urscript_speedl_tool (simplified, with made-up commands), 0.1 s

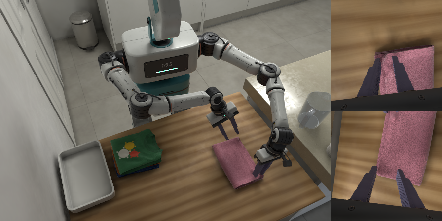R 288 1040 693, 41 90 -12, -87 35 -36, 45. L 398 1111 530, -13 99 -11, -91 -16 -38, 26. Base. Camera 1952, -2 78 63, 100 2 0

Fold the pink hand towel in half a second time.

right: speedl(in_tool([0.000, 0.000, 0.000, 0.00, 0.00, 0.00]), a=5)
right: rq_move(166)
left: speedl(in_tool([-0.002, -0.005, 0.019, 0.00, 0.00, 0.00]), a=5)
left: rq_move(203)
set_base([0.000, 0.000, 0.00])
